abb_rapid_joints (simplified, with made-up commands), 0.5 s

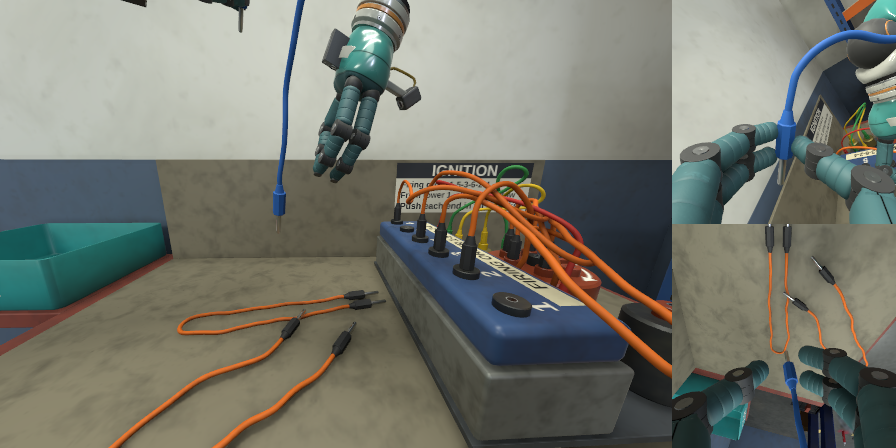R joints 121 53 -94 92 -57 61 42, 504 -16 1078, 8 38 -92, -96 -23 -17, 24, tips 0 -21 145, 12 20 147, -12 20 146. L joints 76 67 -32 95 130 -36 15, 575 102 1302, 41 -91 -2, -72 -31 -63, 9, tips 0 14 145, 12 -12 147, -12 -13 146. Torso joints 469. Base. Head -4 13. Camera 201 -7 1070, 97 -7 -23, -7 -100 0
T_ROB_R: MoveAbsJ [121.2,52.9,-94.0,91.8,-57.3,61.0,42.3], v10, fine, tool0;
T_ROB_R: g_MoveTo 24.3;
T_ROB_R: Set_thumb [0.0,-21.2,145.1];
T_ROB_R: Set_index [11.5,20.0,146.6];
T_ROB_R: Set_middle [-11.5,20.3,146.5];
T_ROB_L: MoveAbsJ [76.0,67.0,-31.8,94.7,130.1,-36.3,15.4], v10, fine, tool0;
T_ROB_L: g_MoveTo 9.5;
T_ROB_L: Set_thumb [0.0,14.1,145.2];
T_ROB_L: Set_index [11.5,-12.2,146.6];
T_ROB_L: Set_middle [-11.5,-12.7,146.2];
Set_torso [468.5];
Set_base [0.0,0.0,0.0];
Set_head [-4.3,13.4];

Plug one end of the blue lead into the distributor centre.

T_ROB_R: MoveAbsJ [121.6,49.2,-95.7,97.2,-65.2,52.1,48.6], v100, fine, tool0;
T_ROB_R: g_MoveTo 24.4;
T_ROB_R: Set_thumb [0.0,-21.5,145.2];
T_ROB_R: Set_index [11.5,19.9,146.7];
T_ROB_R: Set_middle [-11.5,20.1,146.6];
T_ROB_L: g_MoveTo 0.0;
T_ROB_L: Set_thumb [0.0,0.9,139.3];
T_ROB_L: Set_index [11.5,-1.6,142.5];
T_ROB_L: Set_middle [-11.5,-0.6,141.2];
